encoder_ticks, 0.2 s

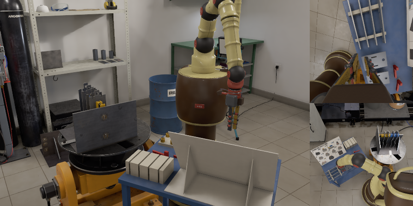R joints -21 22 40 89 -1 29 -43, 538 194 810, 0 -1 -100, 91 -42 0, 21. Torso joints 225. Base. Camera 1953 131 1439, -91 -22 -34, -23 97 -1
1808,2303,2498,3060,2035,2378,1557,21,225,0,0,2048

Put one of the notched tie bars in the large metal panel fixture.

1758,2379,2487,2989,2051,2381,1511,21,225,0,0,2048
